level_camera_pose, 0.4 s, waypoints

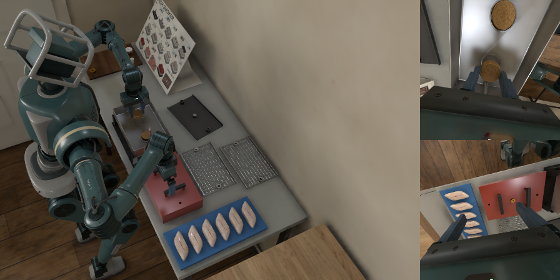R -118 1289 863, 0 100 0, -46 0 89, 110. L -272 1404 1285, 0 100 0, -89 0 -46, 42. Base. Camera 2319, 2 78 63, 100 -3 0
R470822466500600500454500589110 L432851571500600500411500454042 B500500500

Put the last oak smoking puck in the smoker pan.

L432859571500600500411500454040
